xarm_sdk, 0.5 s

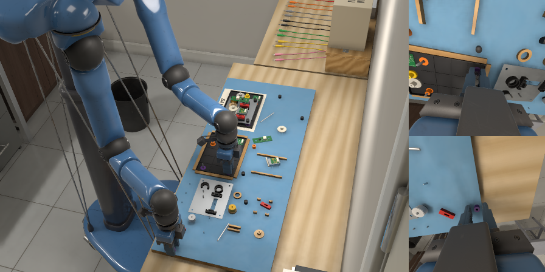R 365 -437 37, 0 0 -100, 1 -100 0, 26. L 446 -81 44, 0 0 -100, 0 -100 0, 12. Base. Camera 821 -1246 1400, -26 67 -70, 95 30 -7
right.set_servo_cartesian([365.1, -436.6, 37.3, 179.8, -0.2, 0.5])
right.set_gripper_position(239)
left.set_servo_cartesian([445.8, -80.9, 44.0, -179.9, -0.1, 0.3])
left.set_gripper_position(111)
base.move(0.0, 0.0, 0.0)

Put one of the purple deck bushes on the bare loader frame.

right.set_servo_cartesian([365.3, -436.8, 37.1, 179.8, -0.2, 0.5])
right.set_gripper_position(76)
left.set_servo_cartesian([445.6, -80.7, 40.2, -179.9, -0.1, 0.3])
left.set_gripper_position(246)
base.move(0.1, -0.1, 0.0)
